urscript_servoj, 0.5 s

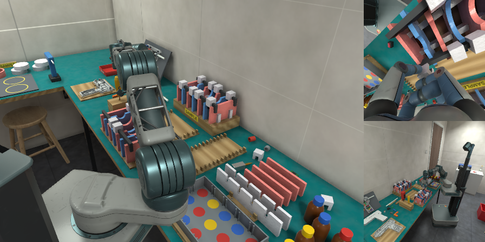R joints 68 -116 47 60 49 78 18, 482 108 147, 0 -22 -97, 96 -28 7, 29, tips 0 -20 157, -14 0 132, 0 28 159, 23 0 97. Torso joints 532. Base. Camera -269 -391 699, 76 38 -53, 45 -89 1
servoj([1.1863, -2.0313, 0.8254, 1.0458, 0.8501, 1.3694, 0.3104])
rq_move(209)
set_thumb([0.000, -0.020, 0.157])
set_index([-0.014, 0.000, 0.132])
set_middle([0.000, 0.028, 0.159])
set_ring([0.023, 0.000, 0.097])
set_torso([0.532])
set_base([0.000, 0.000, 0.0000])

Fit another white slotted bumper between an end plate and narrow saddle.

servoj([1.2355, -2.1012, 0.8568, 1.0235, 0.8832, 1.3405, 0.4009])
rq_move(215)
set_thumb([0.000, -0.019, 0.157])
set_index([-0.016, 0.000, 0.130])
set_middle([0.000, 0.026, 0.158])
set_ring([0.023, 0.000, 0.098])
set_base([0.000, 0.000, 0.0002])
